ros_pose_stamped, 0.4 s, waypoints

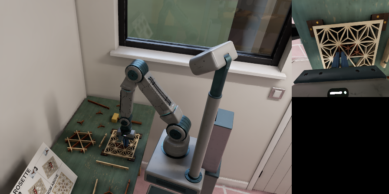R 382 -19 874, 1 -1 -100, 99 15 1, 5. Base. Camera -64 968 2064, 25 -76 -59, -94 -35 5
pose: {position: {x: 0.3820, y: -0.0188, z: 0.8740}, orientation: {x: 0.650, y: 0.760, z: 0.000, w: 0.006}}
gripper: {position: 0.0049}
base: {forward: 0.0000, left: 0.0000, turn_left: 0.000}

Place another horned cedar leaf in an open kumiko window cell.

pose: {position: {x: 0.4289, y: -0.0498, z: 0.9212}, orientation: {x: 0.698, y: 0.716, z: -0.002, w: 0.005}}
gripper: {position: 0.0116}
base: {forward: 0.0001, left: 0.0000, turn_left: 0.000}
